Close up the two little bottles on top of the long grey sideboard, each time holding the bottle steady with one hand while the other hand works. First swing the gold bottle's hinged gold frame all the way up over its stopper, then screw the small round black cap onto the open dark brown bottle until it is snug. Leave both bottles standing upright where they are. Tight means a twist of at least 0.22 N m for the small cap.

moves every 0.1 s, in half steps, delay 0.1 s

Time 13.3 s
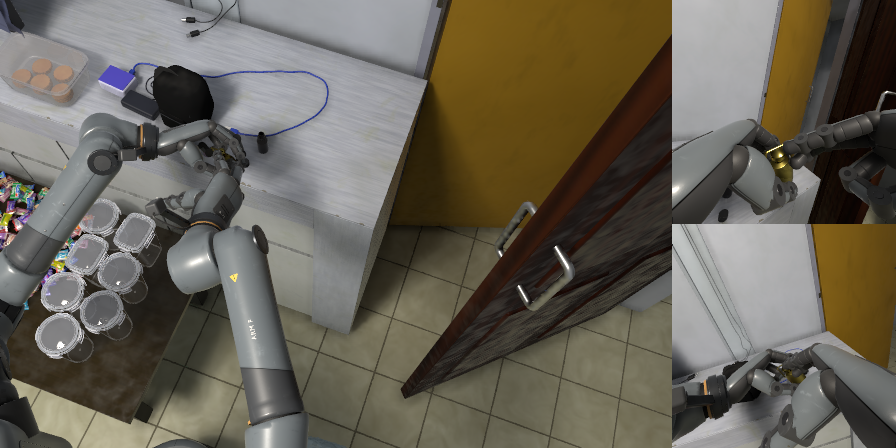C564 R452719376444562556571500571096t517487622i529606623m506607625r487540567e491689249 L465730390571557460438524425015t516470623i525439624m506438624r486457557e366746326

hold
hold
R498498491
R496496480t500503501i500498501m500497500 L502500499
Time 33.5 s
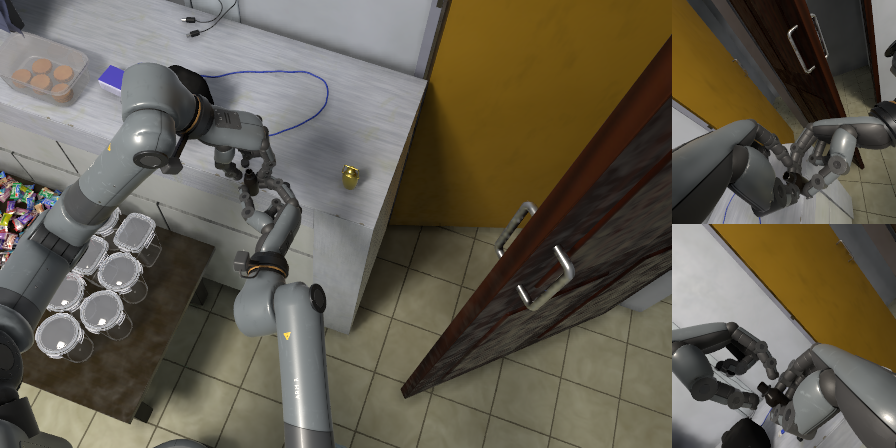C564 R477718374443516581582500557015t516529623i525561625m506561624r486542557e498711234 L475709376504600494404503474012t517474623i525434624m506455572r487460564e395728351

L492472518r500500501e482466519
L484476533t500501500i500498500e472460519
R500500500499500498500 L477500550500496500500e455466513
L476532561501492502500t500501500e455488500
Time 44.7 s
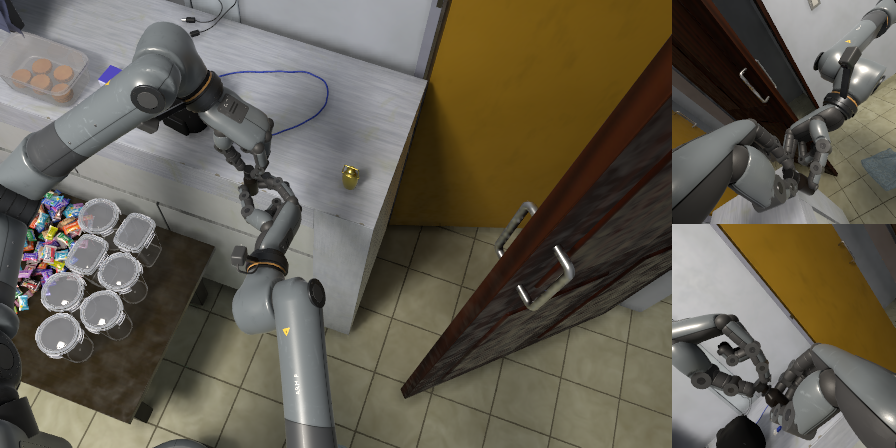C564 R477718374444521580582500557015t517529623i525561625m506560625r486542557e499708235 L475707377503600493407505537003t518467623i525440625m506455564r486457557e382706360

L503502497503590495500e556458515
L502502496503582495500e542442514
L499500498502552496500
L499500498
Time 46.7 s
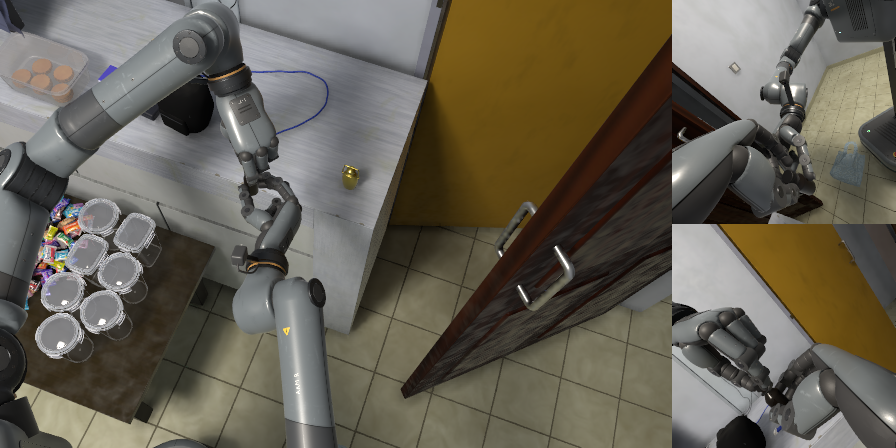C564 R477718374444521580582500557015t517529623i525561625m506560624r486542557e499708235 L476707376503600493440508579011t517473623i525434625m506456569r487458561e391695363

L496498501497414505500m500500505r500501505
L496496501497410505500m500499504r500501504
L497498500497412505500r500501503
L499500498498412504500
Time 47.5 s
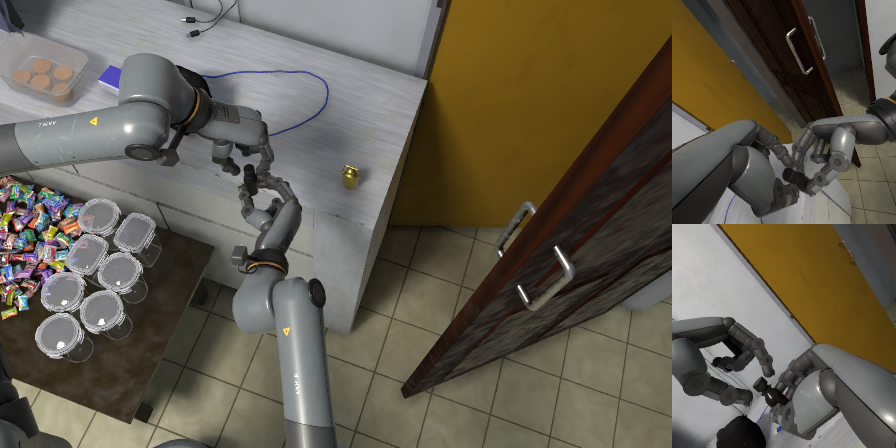C564 R477718374444521580582500557015t517529623i525561625m506560624r486542557e499708235 L474707377503600493405500468012t517473623i525434625m506456575r487460566e365686356

L500500497495410504500
L500500497497410505500
L499500498495412507500
L499500496497418505500
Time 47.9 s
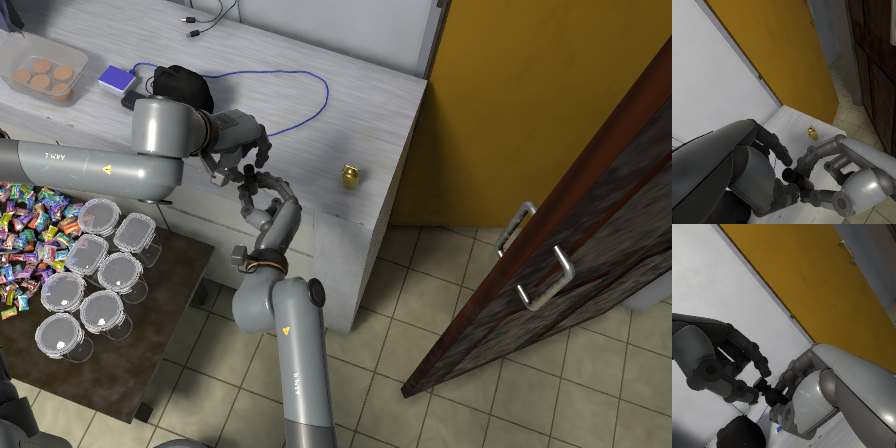C564 R477718374444521580582500557015t517529623i525561625m506560624r486542557e499708235 L474707377503600493453495412012t517473623i525434625m506456575r487460566e369669355

L500498497500448503500
hold
hold
L497502503499500498500t500499500i500502500
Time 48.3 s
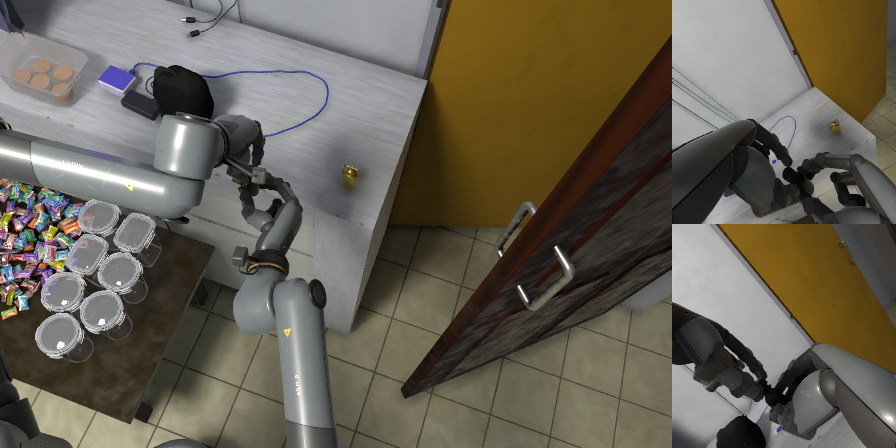C564 R477718374444521580582500557015t517529623i525561625m506560624r486542557e499708235 L474707376503600494474495404012t517473623i525434625m506456575r487460566e373658352

Lt500497500i500504500
hold
Lt500497500i500504500
Lt499497501i500500501
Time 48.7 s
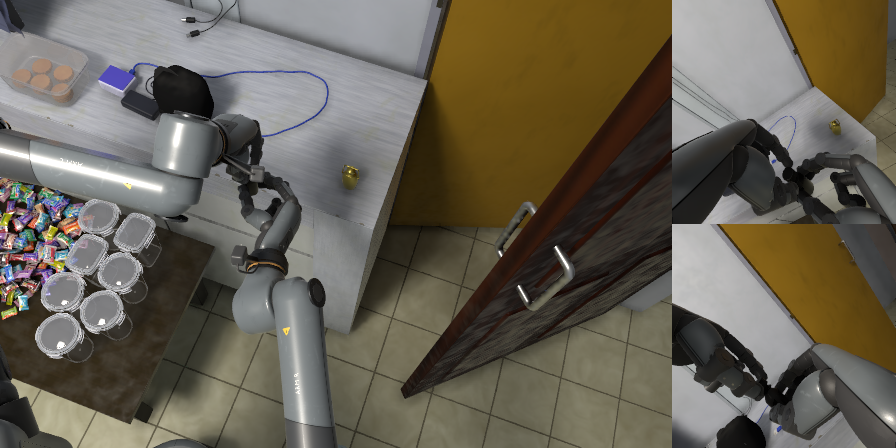C564 R477718374444521580582500557015t517529623i525561625m506560624r486542557e499708235 L474707376504600493474494404008t517471623i525437625m506456575r487460566e373659352

Li500499500
Lt500497501
Lt500495500
Lt500494500
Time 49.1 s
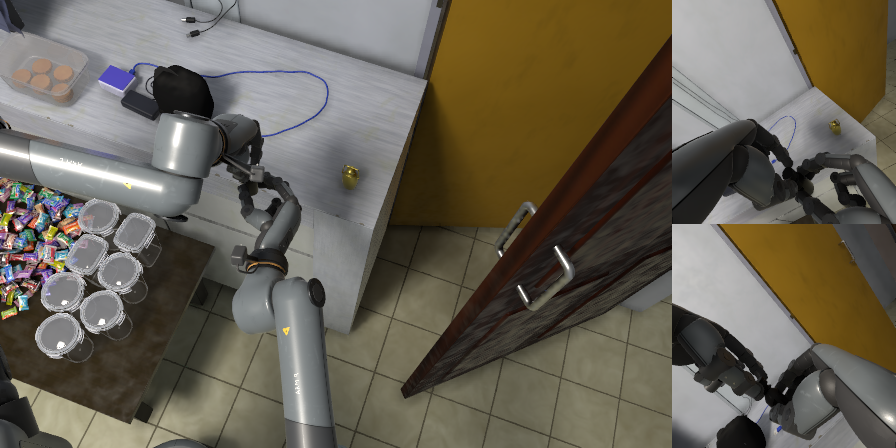C564 R477718374444521580582500557015t517529623i525561625m506560624r486542557e499708235 L474707377504600493474494404005t517468624i525436625m506456575r487460566e373659352

Lt500497500i500501500
Lt501494498i500507498m500500499
Lt502490496i499512496m500500497r500500497
L500500500500506500500t502486495i499515495
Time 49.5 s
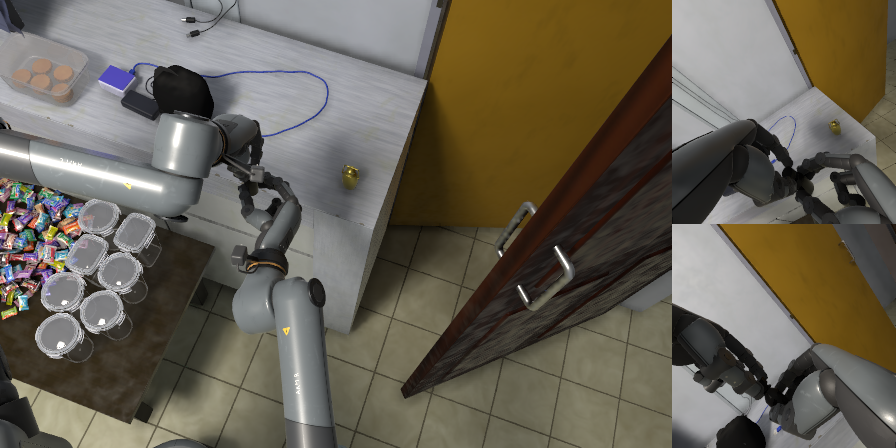C564 R477718374444521580582500557015t517529623i525561625m506560624r486542557e499708235 L474707376504600493474494404002t516465624i525437625m506456574r487460566e373659352

L500500500502538499500t502486495m500500497r500500497
L501498502502574496500m500500497r500500497e458606521
L501500504503590495500m500500497r500500497
L500500506505594493500m500500497r500500497
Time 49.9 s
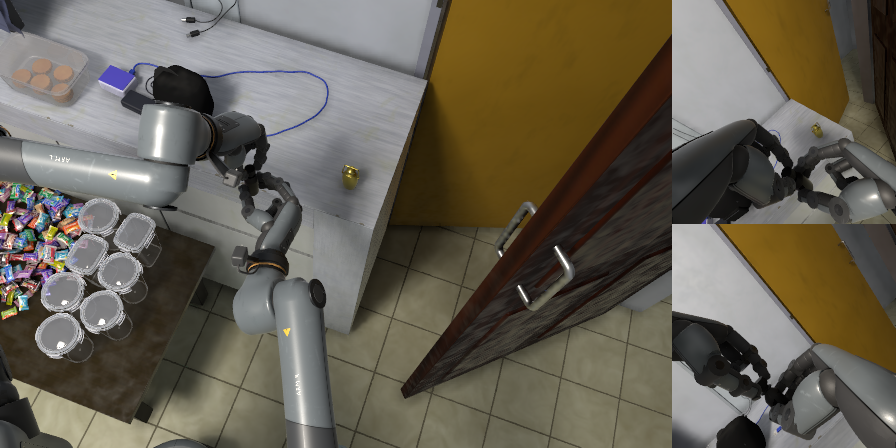C564 R477718374444521580582500557015t518529623i525561625m506560624r486542557e499708235 L474707376503600492441496420001t516464623i525438624m506456570r487460562e368671355

L503498500505594493500
L503498500505594493500m500500497r500499497
L503500500503594495500
L503500500503594495500
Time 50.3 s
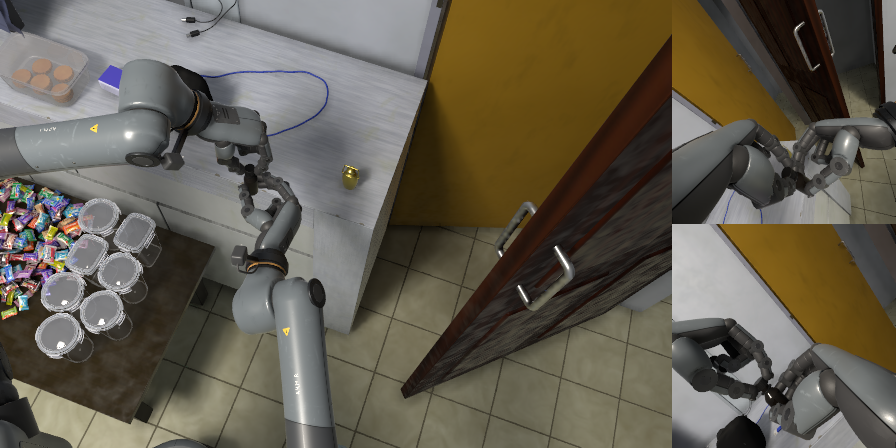C564 R477718374444521580582500557015t518529623i525561625m506559624r486542557e499708235 L475708377503600493401502486001t515465623i525438624m506456566r487459558e366687357

L503500500505594493500t504486496m500500497r500499498
L503500497505592493500
L503500497503594495500
L503500497503588495500
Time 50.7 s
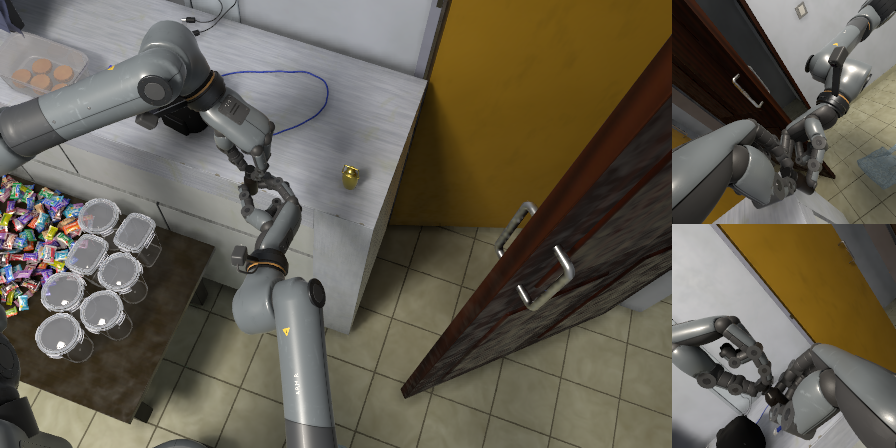C564 R477718374444521580582500557015t518529623i525561625m506559624r486542557e499708235 L475708377503600493416507553001t516465624i525438624m506456564r487458557e379689361

L503500497502556496500
L500500497
hold
hold
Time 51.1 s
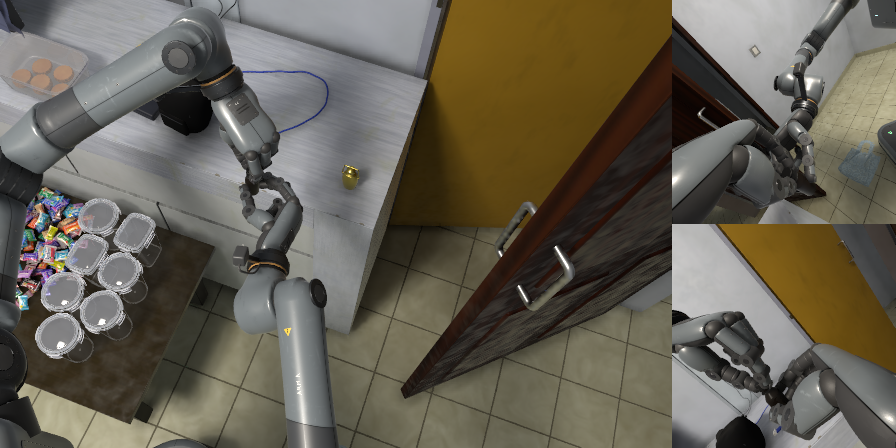C564 R477718374444521580582500557015t518529623i525561625m506559624r486542557e499708235 L476708376504600493432508573001t516465624i525439624m506456564r487458557e387692362

Lt502489496i499509497m500499500r500499500
Rt506542479 Lt501496499i500503499m500499500
Lt500501500i500499500m500501500r500501500
Lt500501500m500501500r500501500
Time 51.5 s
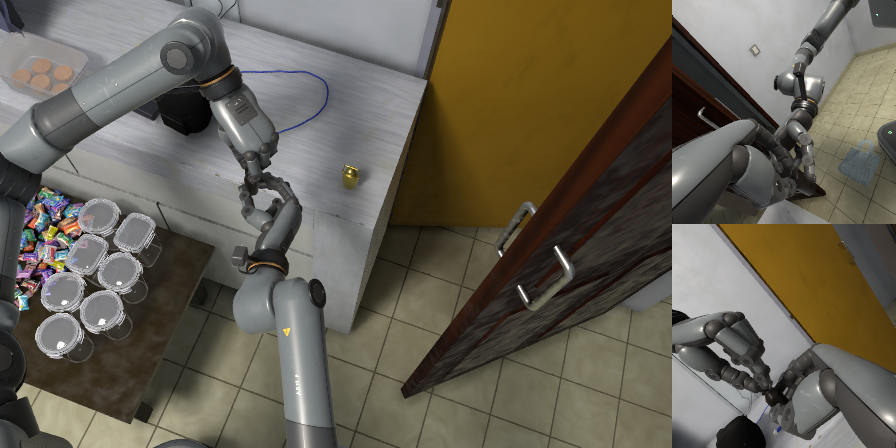C564 R477718374444521580582500557015t517529623i525561625m506560624r486542557e499708235 L476708376503600493431508572003t516466624i525438624m506455563r486457556e386692362

Lt500501500i500498500
Lt500501500i500497500
Lt501506499i501494500m500500502r500500502
Lt501508499m500500506r500501505
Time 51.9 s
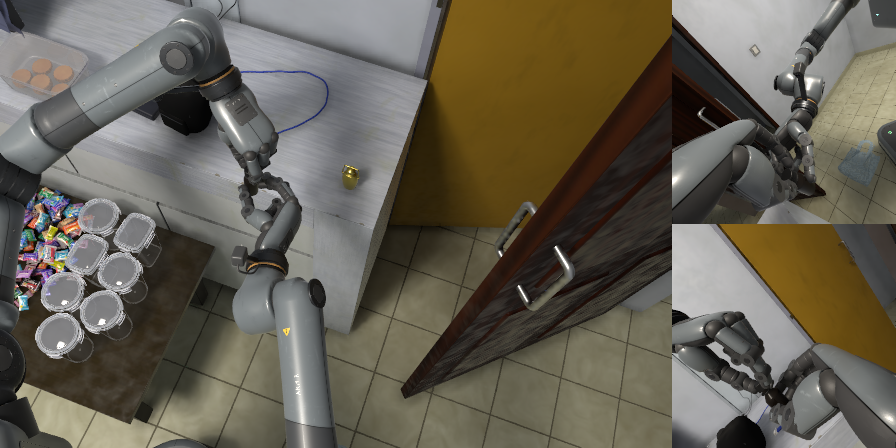C564 R477718374444521580582500557015t517529623i525561625m506560624r486542557e499708235 L475708376503600493431508572008t516470624i525435624m506456564r487459557e386692362

Lt501508499i500498500m500501507r500502506
Lt501504500m500501507r500501506
L500498500t500502500i500498500m500500506r500500505
L500492500m500499504
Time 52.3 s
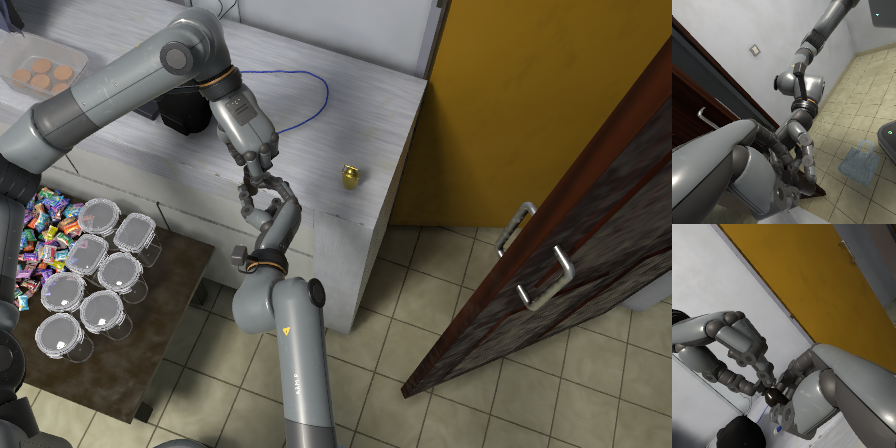C564 R477718374444521580582500557015t517529623i525561625m506560624r486542557e499708235 L475708376503600493431508572016t517477623i525432624m506457571r487460563e386692362

L499484498497496500500t500502500i500496500r500500503
L499480498487488498500t500508500i501491500
L496480498476480494500t500509500i501491500r500500501
L495486497469474492500
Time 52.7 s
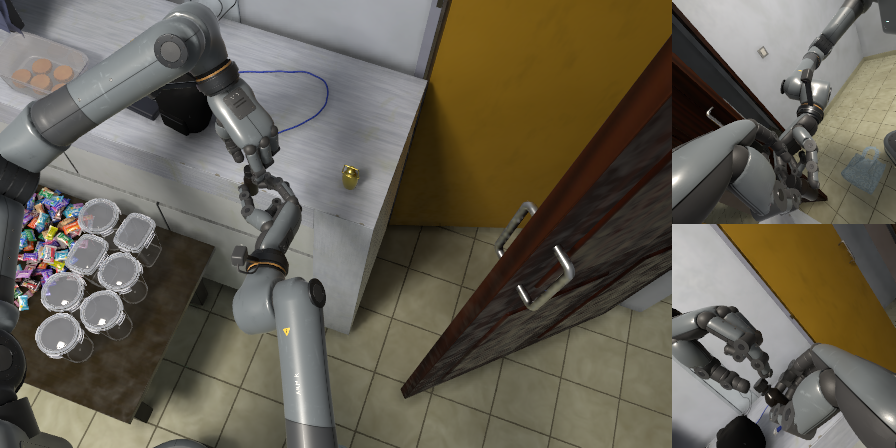C564 R477718374444521580582500557015t517529623i525561625m506560624r486542557e499708235 L475704376506598484426515565026t517483623i526424625m506456574r487460567e385692362

L495492497464468492500
L495496497460464490500
L493498495460464490500
L493498495460466490500
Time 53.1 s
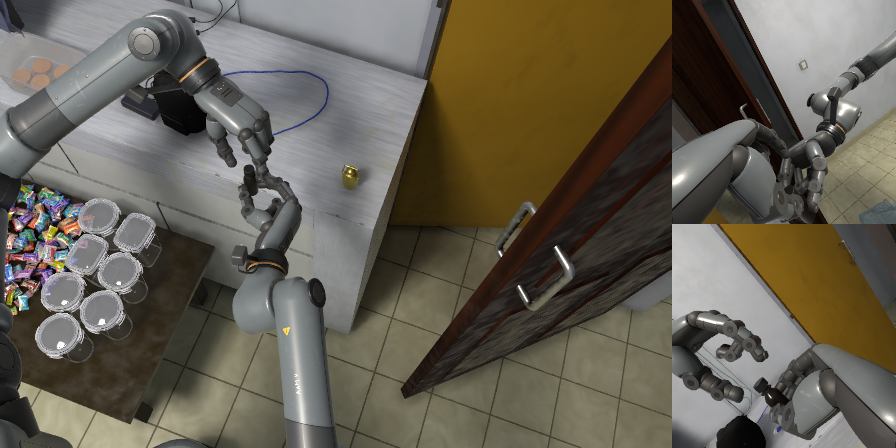C564 R477718374444521580582500557015t517529623i525561625m506560624r486542557e499708235 L475702374518591462415534541031t517486623i526421624m506456574r487460567e378695361

L493498492460466490500
L492500494460464490500
L492500494460464490500e447536470
L495498494461466489500e450534467
